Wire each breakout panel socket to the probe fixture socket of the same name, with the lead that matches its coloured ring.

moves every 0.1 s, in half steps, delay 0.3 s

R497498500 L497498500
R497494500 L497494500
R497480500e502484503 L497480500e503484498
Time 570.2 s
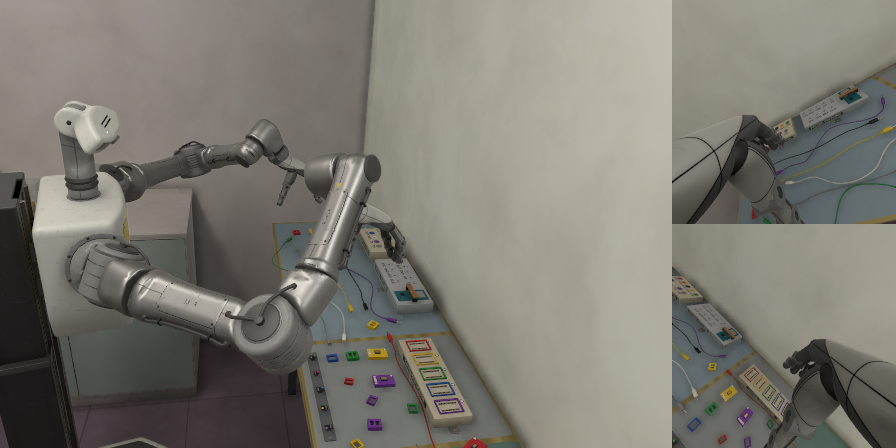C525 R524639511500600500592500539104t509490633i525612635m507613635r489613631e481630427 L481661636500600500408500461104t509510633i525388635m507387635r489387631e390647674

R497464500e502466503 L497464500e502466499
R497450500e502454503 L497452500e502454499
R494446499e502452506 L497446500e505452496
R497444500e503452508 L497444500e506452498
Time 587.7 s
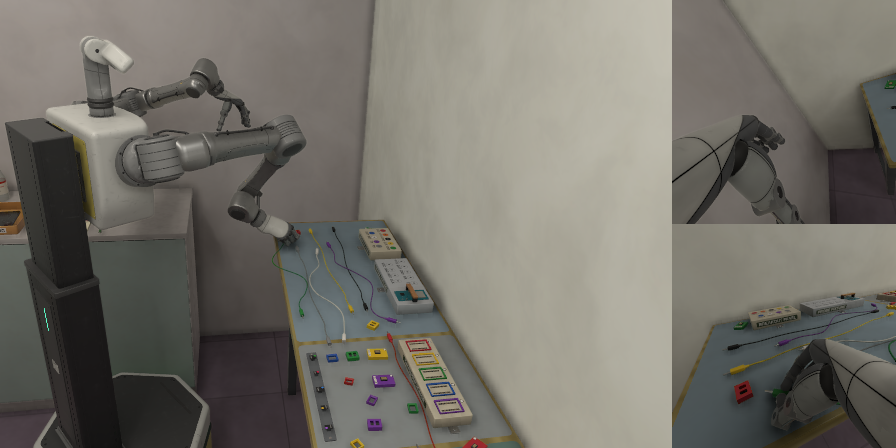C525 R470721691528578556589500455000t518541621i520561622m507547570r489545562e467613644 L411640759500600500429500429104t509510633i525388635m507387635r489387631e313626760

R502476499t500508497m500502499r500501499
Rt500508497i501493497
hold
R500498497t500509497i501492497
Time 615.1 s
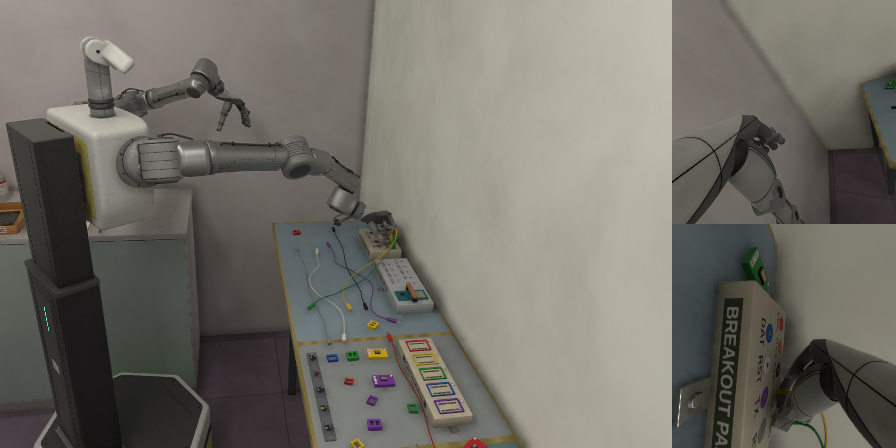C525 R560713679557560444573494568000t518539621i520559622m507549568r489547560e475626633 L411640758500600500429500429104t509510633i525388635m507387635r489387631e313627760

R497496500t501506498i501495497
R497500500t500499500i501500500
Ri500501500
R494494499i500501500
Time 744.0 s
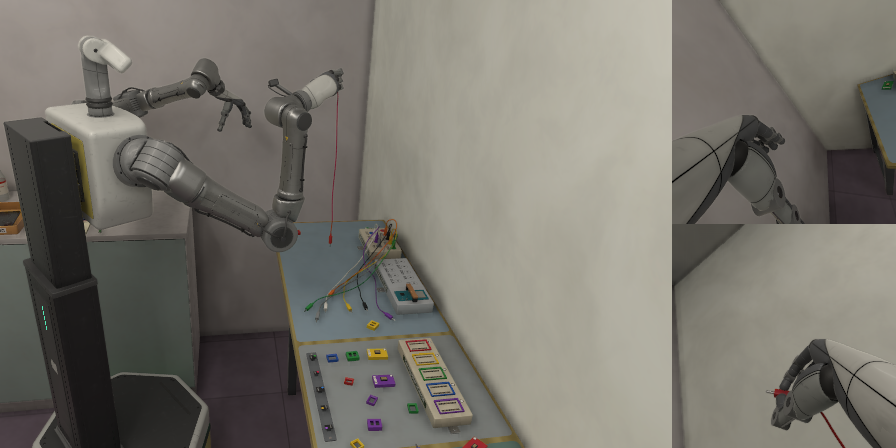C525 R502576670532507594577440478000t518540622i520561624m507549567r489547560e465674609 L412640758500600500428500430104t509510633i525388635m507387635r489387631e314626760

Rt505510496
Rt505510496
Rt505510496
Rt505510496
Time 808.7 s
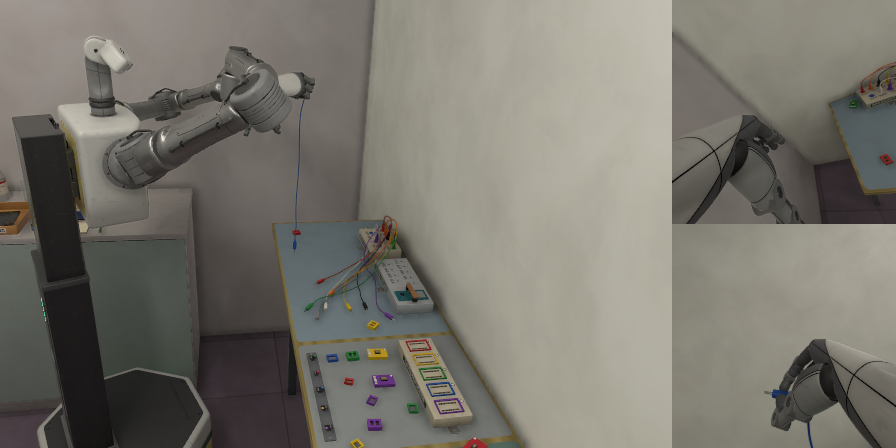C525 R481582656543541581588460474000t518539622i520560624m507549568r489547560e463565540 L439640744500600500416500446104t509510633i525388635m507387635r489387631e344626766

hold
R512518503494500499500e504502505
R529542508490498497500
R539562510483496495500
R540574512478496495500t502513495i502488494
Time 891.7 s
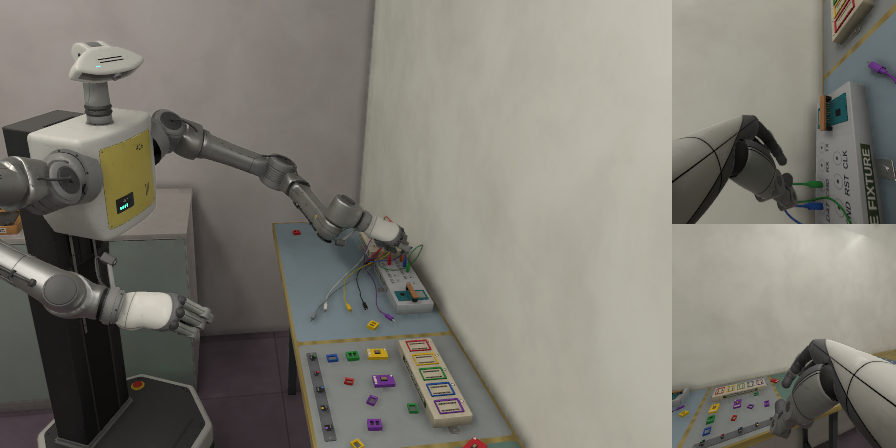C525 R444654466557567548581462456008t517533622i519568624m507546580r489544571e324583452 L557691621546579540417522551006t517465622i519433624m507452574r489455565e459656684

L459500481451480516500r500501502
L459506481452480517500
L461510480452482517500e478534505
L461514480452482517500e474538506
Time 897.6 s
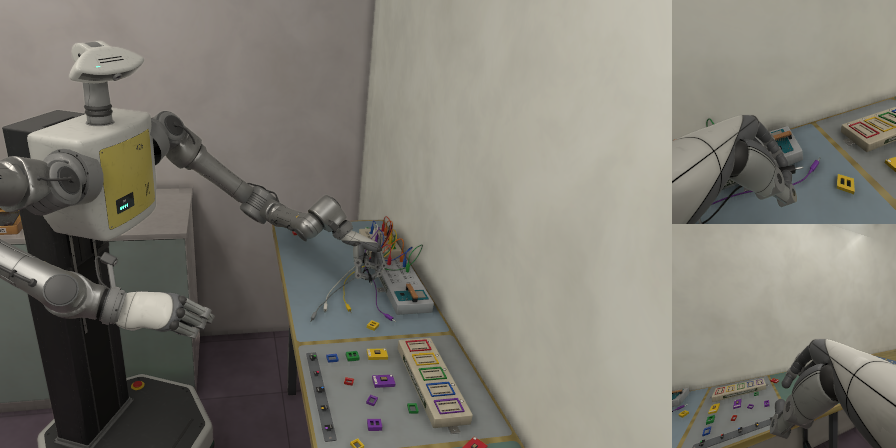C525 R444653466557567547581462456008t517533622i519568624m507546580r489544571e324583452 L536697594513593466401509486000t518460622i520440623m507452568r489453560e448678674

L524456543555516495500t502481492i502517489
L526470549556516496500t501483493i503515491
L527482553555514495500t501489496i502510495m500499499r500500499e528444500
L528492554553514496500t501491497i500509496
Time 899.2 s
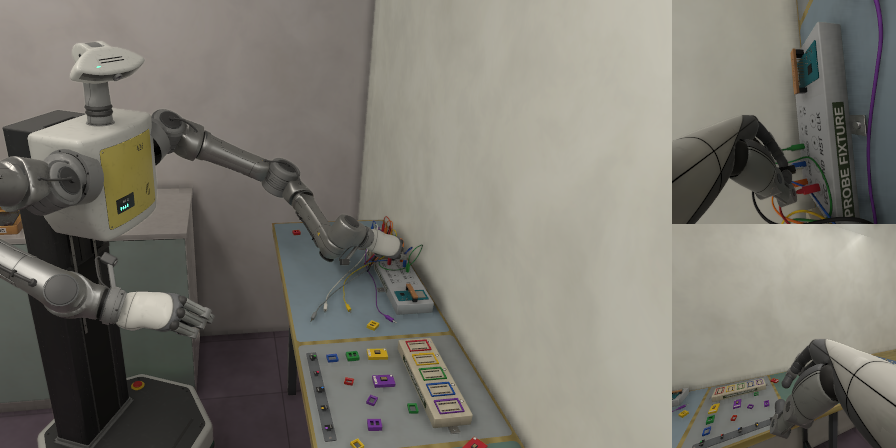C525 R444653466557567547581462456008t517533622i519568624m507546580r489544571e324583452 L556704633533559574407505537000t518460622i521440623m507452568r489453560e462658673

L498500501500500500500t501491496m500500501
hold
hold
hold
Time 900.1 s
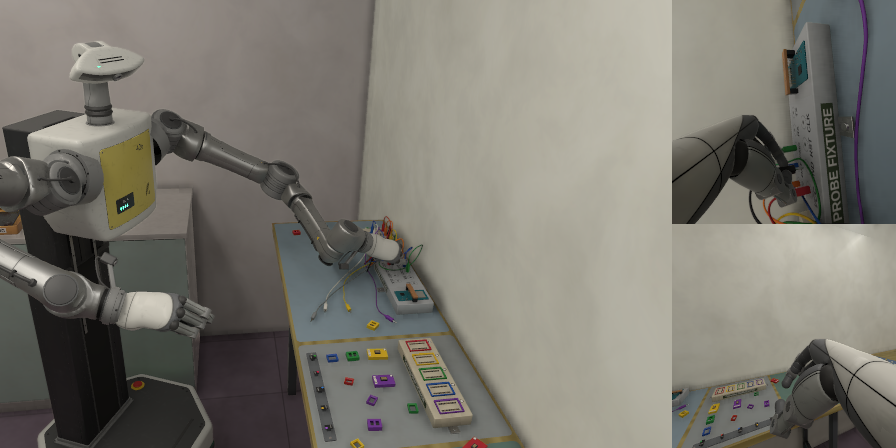C525 R444653466557567547581462456008t517533622i519568624m507546580r489544571e324583452 L556707633533559573408505538000t518461621i519440623m507451568r489453559e461659673

L496500485
hold
L497498502
L501496517
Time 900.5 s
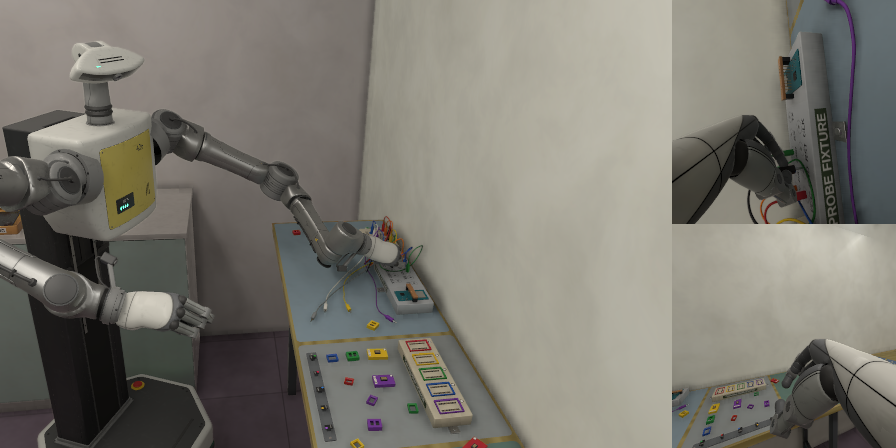C525 R444654466557567547581462456008t517533622i519568624m507546580r489544571e324583452 L555708630535559572409505540000t518461621i519440623m507451568r489453559e461660671

L504494528
L502490522
L499488508
hold
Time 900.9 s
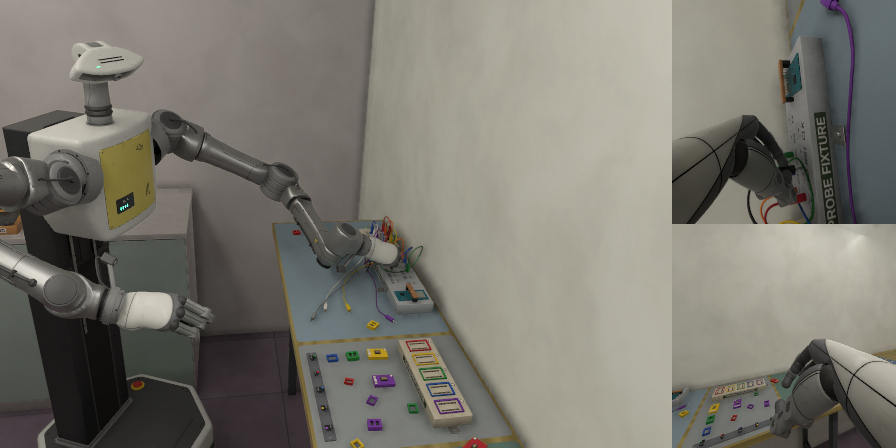C525 R444653466557567547581462456008t517533622i519568624m507546580r489544571e324583452 L556708630535559572409505540000t518461621i519440623m507451568r489453559e461660672

hold
hold
L498498504
hold
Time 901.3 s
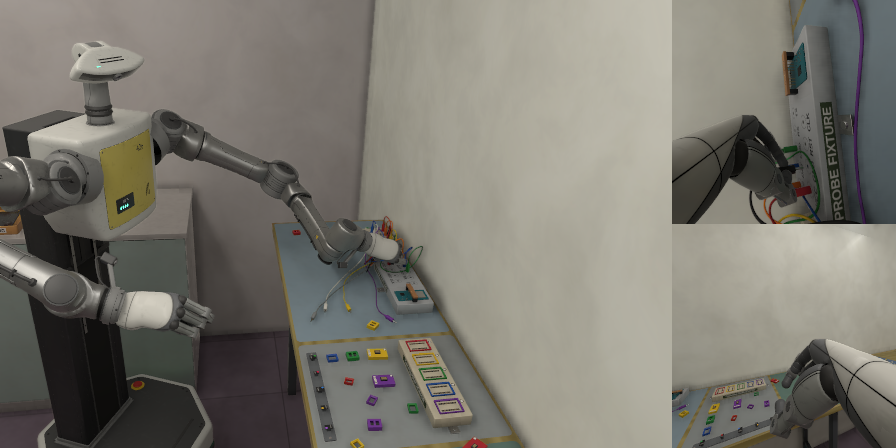C525 R444653466557567547581462456008t517533622i519568624m507546580r489544571e324583452 L556706633535560572409505540000t518461621i519440623m507451568r489453559e461659674

L498504504
L498510501
L498512501
L498508501
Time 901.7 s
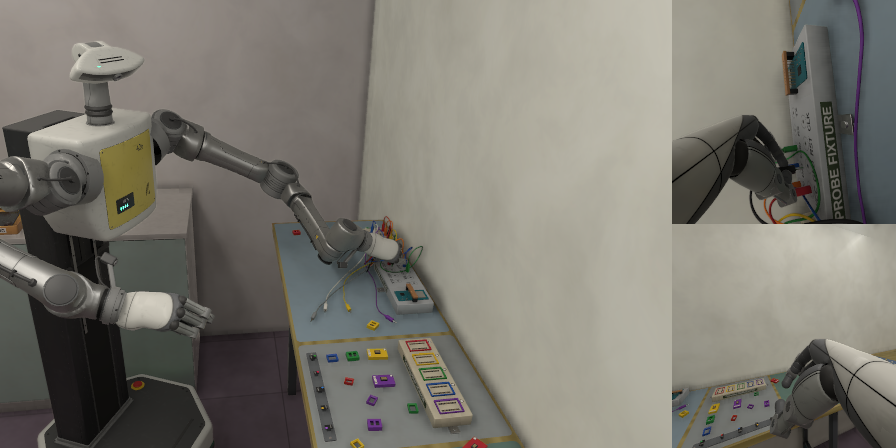C525 R444653466557567547581462456008t517533622i519568624m507546580r489544571e324583452 L556706633535559572409505540000t518461621i519440623m507451568r489453559e461659674

L497506502
L498506504
hold
Lt502489496r500500501
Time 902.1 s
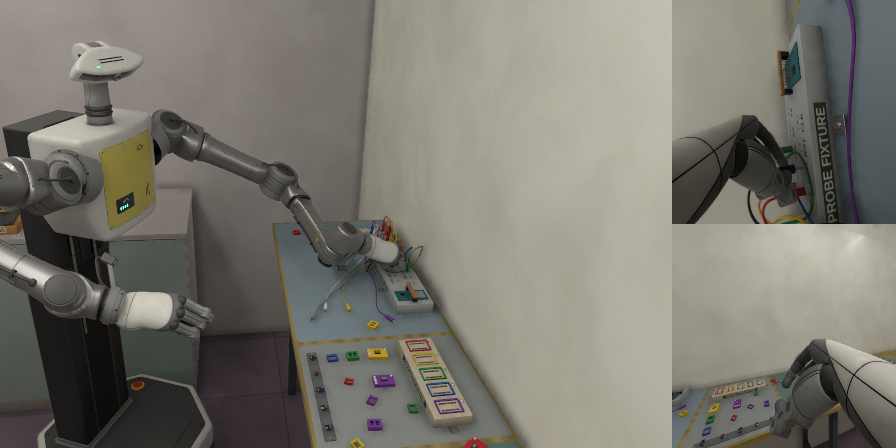C525 R444653466557567547581462456008t517533622i519568624m507546580r489544571e324583452 L556709633535559572409505540000t518460621i519440623m507451568r489453559e460660673

L498502501t502487495i502512494
Lt502484494i502514493
Lt502482493i503516491
Lt503480491i504518489
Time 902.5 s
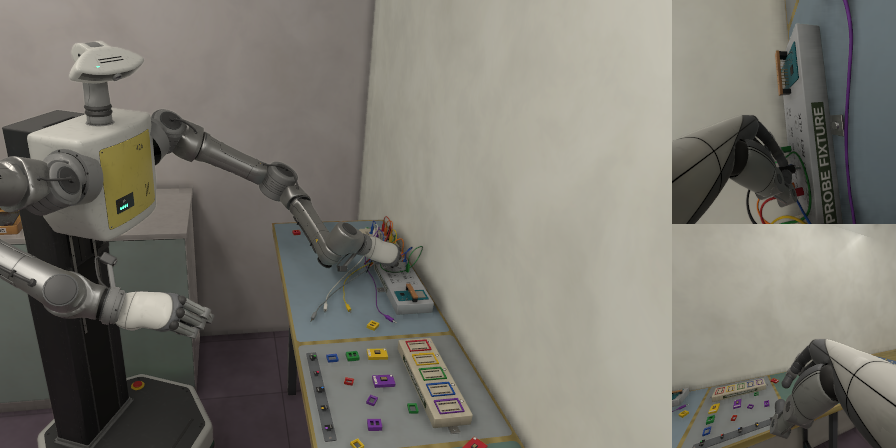C525 R444653466557567547581462456008t517533622i519568624m507546580r489544571e324583452 L556709633535559572409505540000t518460621i519440623m507451568r489453560e460660673

Lt503478490i504520488
L499506506499502498500t503478490
L501512507498502497500t503478490
L499514508498500494500t503479490
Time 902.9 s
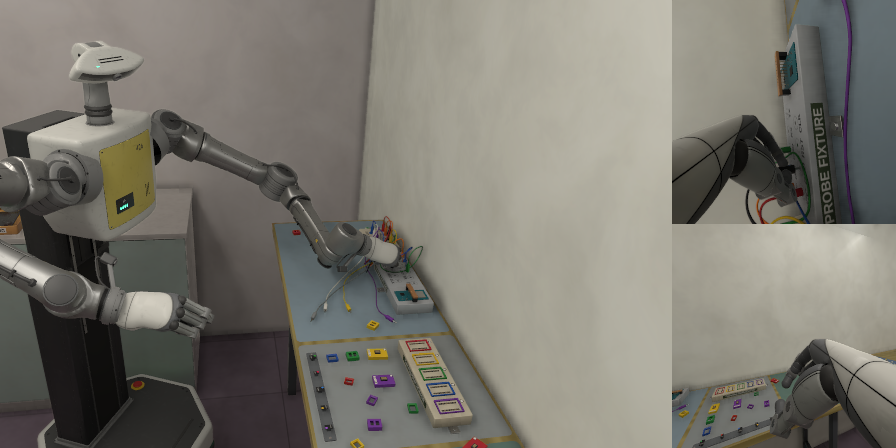C525 R444653466557567547581462456008t517533622i519568624m507546580r489544571e324583452 L556709633535559572409505540000t518460621i519440623m507451568r489453560e460660673

L499516508t503479490e499504496
L501522507498500497500t503479490
L501522507t503479490
L501522507t503478491
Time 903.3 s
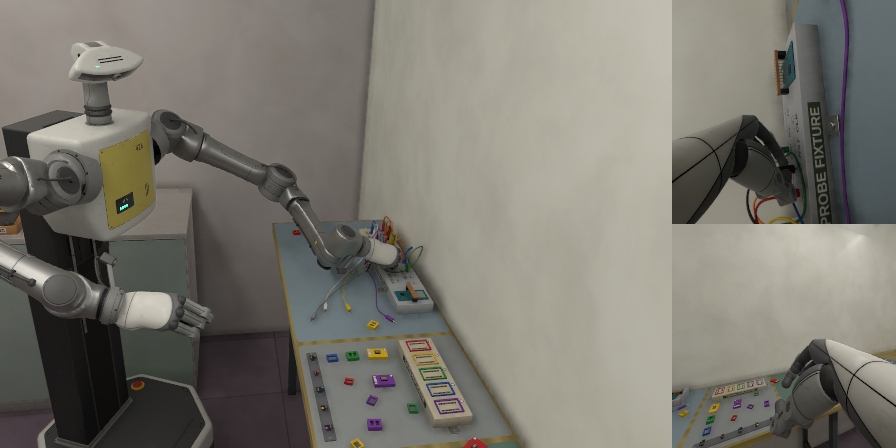C525 R444653466557567547581462456008t517533622i519568624m507546580r489544571e324583452 L556711633537559571409509541000t518460621i520439623m507451568r489453560e459661674

Lt503479491
Lt503479491
L501512507t503478491
Lt503478491
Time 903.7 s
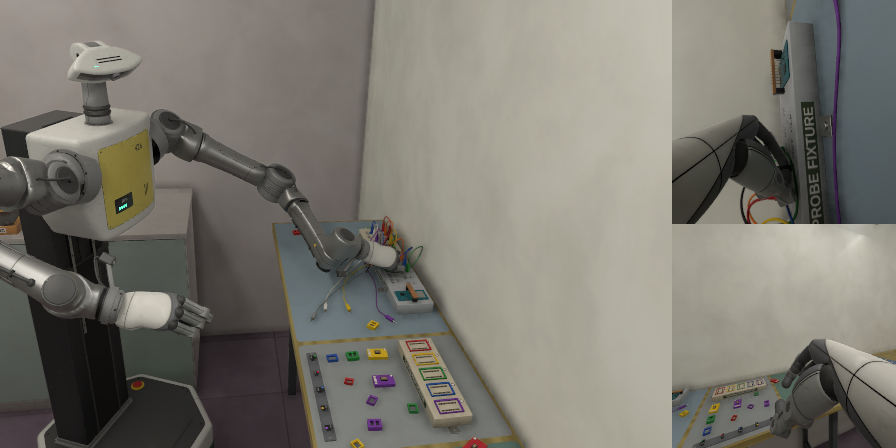C525 R444653466557567548581462456008t517533622i519568624m507546580r489544571e324584452 L556713633538559571409510541000t518460621i520440623m507451568r489453560e459662673

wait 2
L501514507
L501516504
hold
L499512506501500502500t502479491i504520487
L500506503502500506500t502479491
L497498500503500508500t502479491
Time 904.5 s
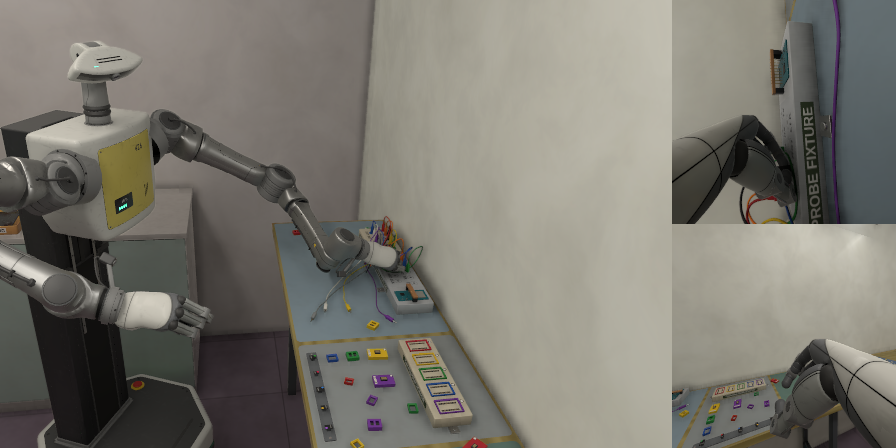C525 R444653466557567547581462456008t517533622i519568624m507546580r489544571e324584452 L556713633538559571409510541000t518460621i520440623m507451568r489453560e459662673

L496494498502500506500t502478491
L497492500t502478491
L497492500t502478490
Lt502481492i504519489
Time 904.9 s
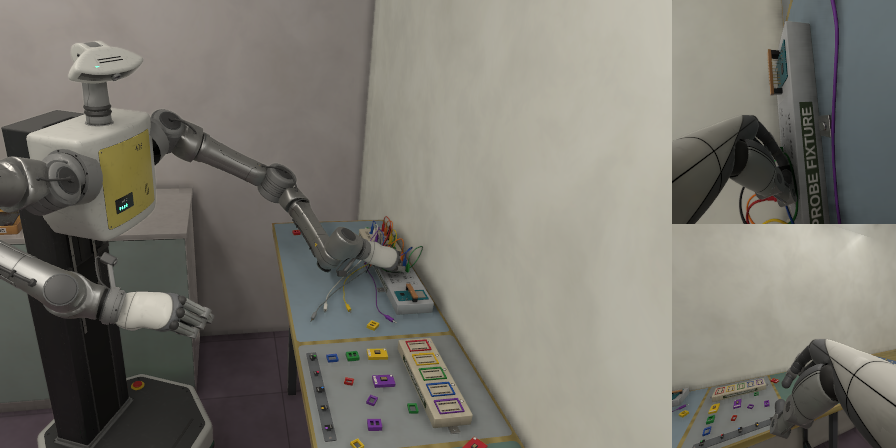C525 R444654466557567547581462456008t517533622i519568624m507546580r489544571e324584452 L556713633537560571409507541000t518460621i519440623m507451568r489453560e460662673

Lt502480491i504520488
Lt502478490i504521487
Lt501484493i503516491
L497498500t500494498i500506497
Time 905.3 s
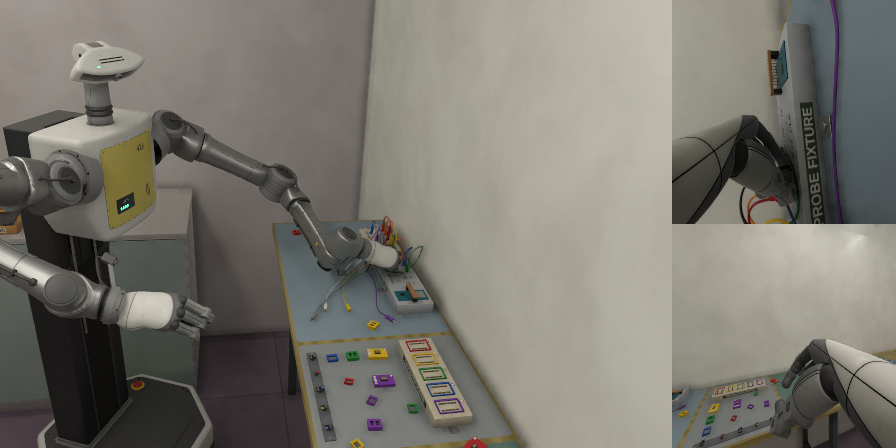C525 R445653466557567547581462456008t517533622i519568624m507546580r489544571e324583452 L556713633536560572409505541000t518460622i519440623m507451568r489453560e460661673

L498500501t500501500i499500500
L497500502i500499500
L497494500t500501500
L490472487i500500499
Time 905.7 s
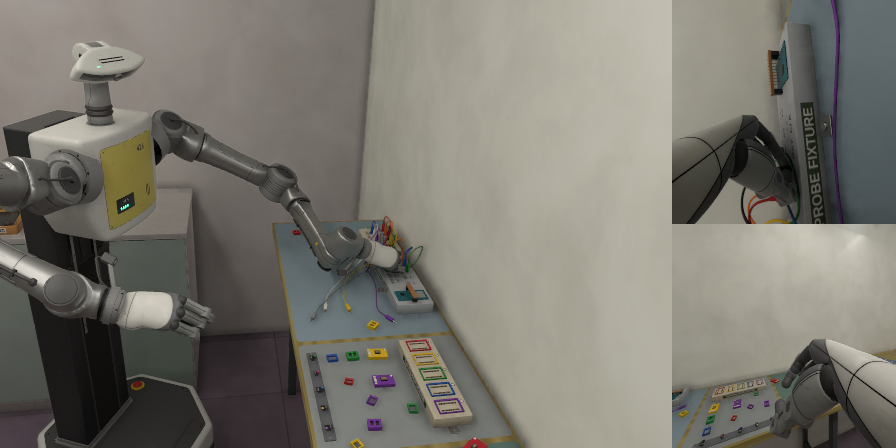C525 R444653466557567547581462456008t517533622i519568624m507546580r489544571e324583452 L556713633536560572409506541000t518461622i519439623m507451568r489453560e460661673

L482446471t500502499i500498499
L476426457491500505500i500497500m500500501e516472495
L471418451481498508500t500502500i500496500m500501505r500502505e516466498
L464418455472498512500i499498501m500501506
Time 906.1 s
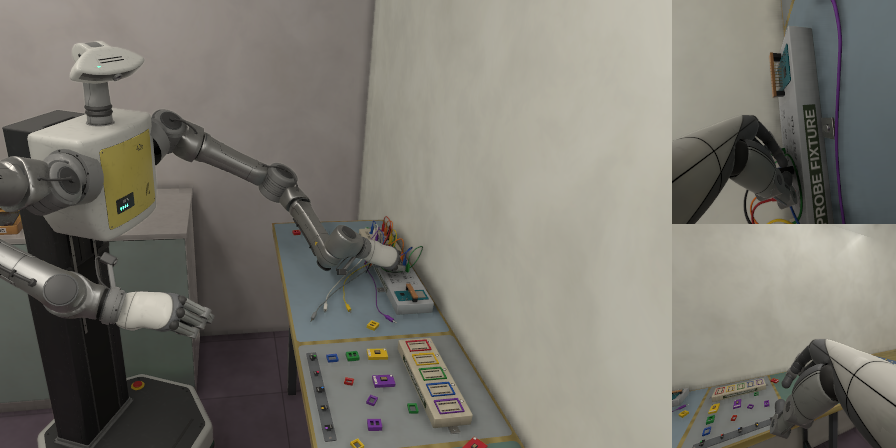C525 R445653466557567547581462456008t517533622i519568624m507546580r489544571e324583452 L555709630536560572409506541002t518462622i519438623m507451568r489453560e461660673

L456428461462498517500t500503501i499497501m500500506r500501506
L445454462459498520500i499497501m500500506r500501505
L434478458457498519500i500498500m500500503r500501505
L432494459455498520500t500501500m500500502r500501504
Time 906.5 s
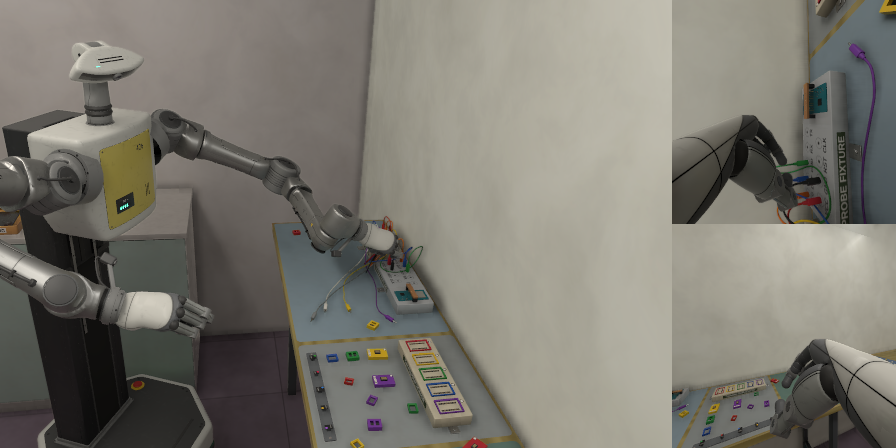C525 R444654466557567548581462456008t517533622i519568624m507546580r489544571e324583452 L548692620531573561408506540005t517464622i519434624m507452573r489455565e463654675

L433502461455498520500t500501500m500500502r500501502e482524522
L433506464455498520500
L434508465455498520500
L434510465453498522500m500501501
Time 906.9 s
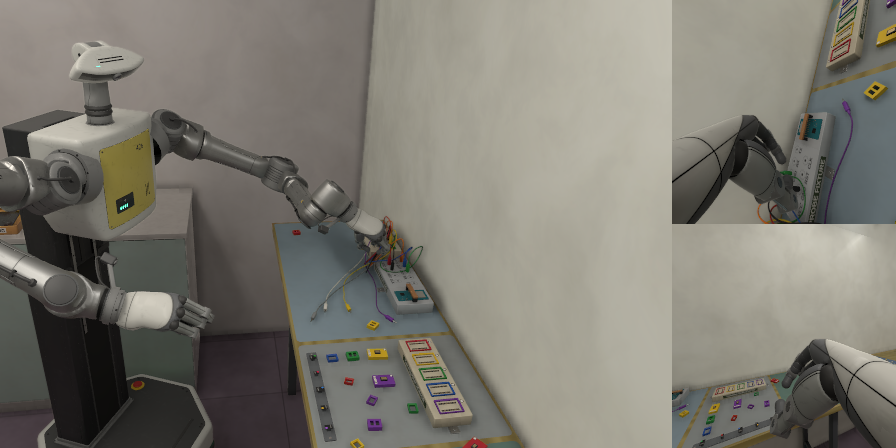C525 R444653466557567548581462456008t517533622i519568624m507546580r489544571e324583452 L536689610521590537407506537009t517467622i518431624m507452577r489456571e460657679

L433514464453498522500m500501501
L433520464454500519500
L435526463455500518500m500500501
L437540463458498518500
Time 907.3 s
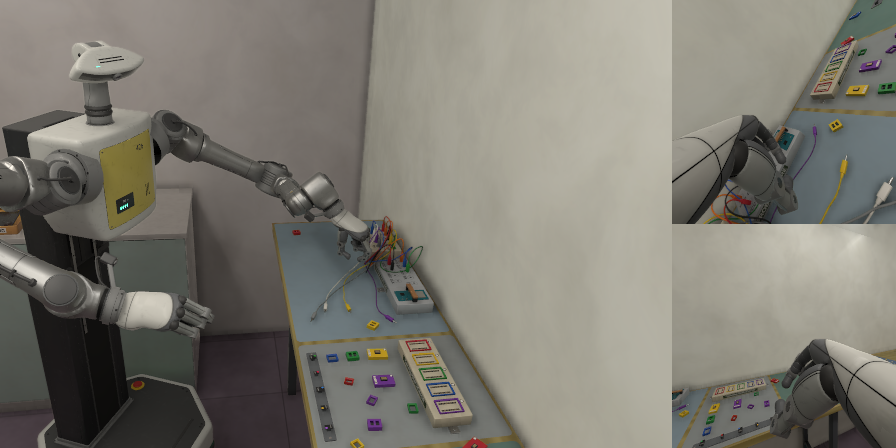C525 R444653466557567548581462456008t517533622i519568624m507546580r489544571e324583452 L519691600504600500406504534009t517467622i518431624m507453579r489457571e452667685

L444556465462498517500
L459568471468500515500
L475570479475500510500
L487564487484500505500
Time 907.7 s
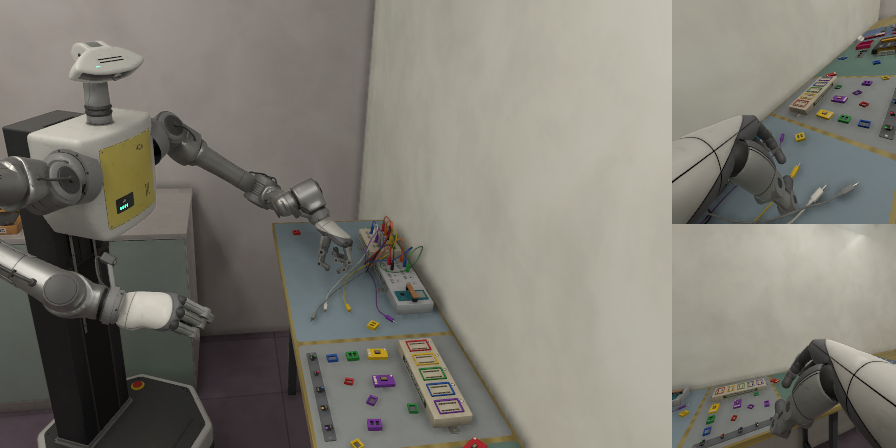C525 R444653466557567548581462456008t517533622i519568624m507546580r489544571e324583452 L506697591492596472406502533009t517467622i518431624m507453580r489457571e444677687

L492554493
L495532497498500501500
hold
hold
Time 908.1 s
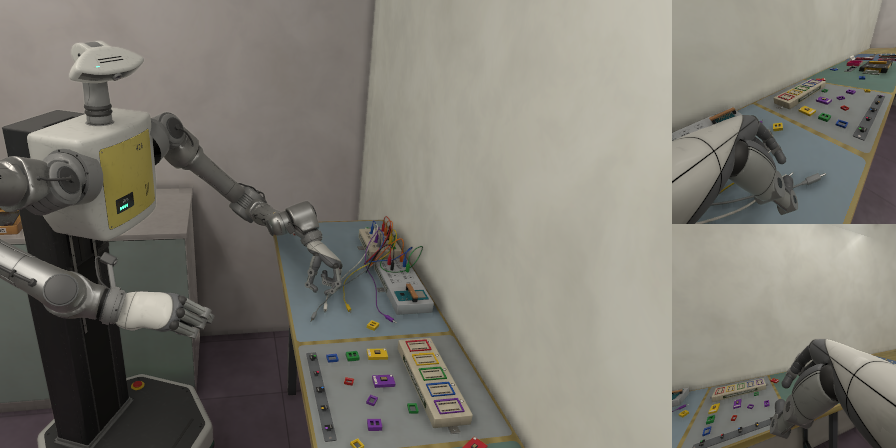C525 R444654466557567547581462456008t517533622i519568624m507546580r489544571e324584452 L500711585485588455405500533009t517467622i518431624m507453580r489457571e433689686

hold
hold
L494506487499496498500
L489514470499492498500
L484520464500492500500e491520463
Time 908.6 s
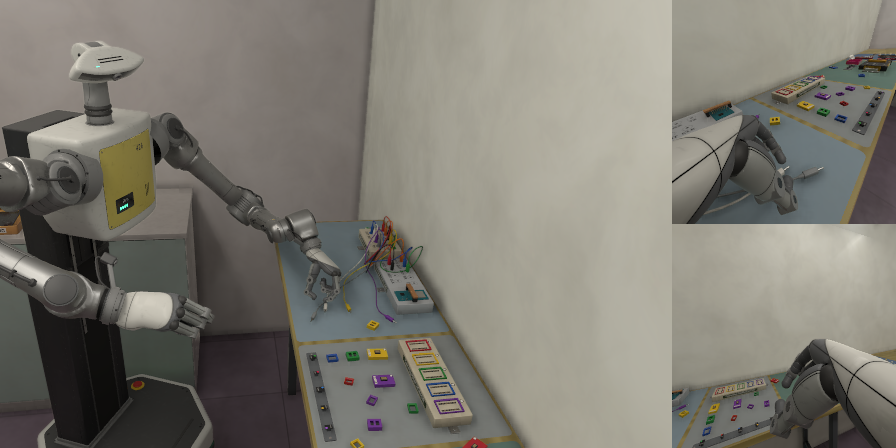C525 R444653466557567547581462456008t517533622i519568624m507546580r489544571e324584452 L499715584484587454405500533009t517467622i518431624m507453580r489457571e431690685

L485522466500492500500
L490520477
L494518489
L496514495
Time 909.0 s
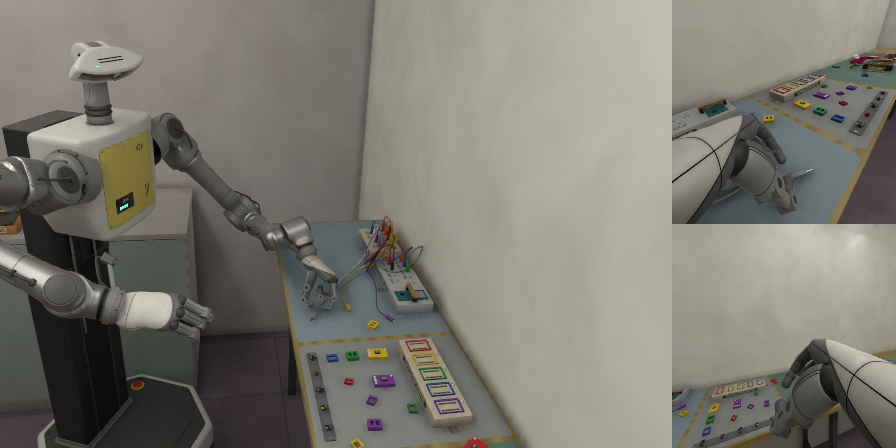C525 R444653466557567547581462456008t517533622i519568624m507546580r489544571e324584452 L497719577487587453404500528009t517467622i518431624m507453580r489457571e429694680

L499510498
hold
hold
Li499499500
